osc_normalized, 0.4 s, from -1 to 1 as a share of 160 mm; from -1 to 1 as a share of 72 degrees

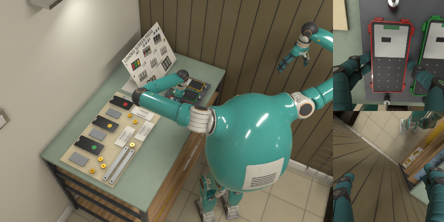R 267 -350 1153, 0 0 -100, 0 100 0, 126, tips 0 -75 146, 12 74 147, -12 74 147. L 423 215 834, 4 4 -100, 75 -66 0, 68, tips 0 44 145, 12 -41 147, -12 -41 147. Base. Camera -711 571 2262, 60 -15 -79, -23 -97 0

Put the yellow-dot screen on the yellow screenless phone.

[0.000, 0.000, 0.000, 0.000, 0.000, 0.000, -1.00, 0.000, 0.000, 0.000, 0.000, 0.000, 0.000, 0.000, 0.000, 0.000, 0.001, 0.000, 0.013, 0.000, 0.000, 0.000, -0.19, 0.000, 0.016, 0.000, 0.000, -0.018, 0.001, 0.000, -0.019, 0.001, 0.000, 0.000, 0.000]
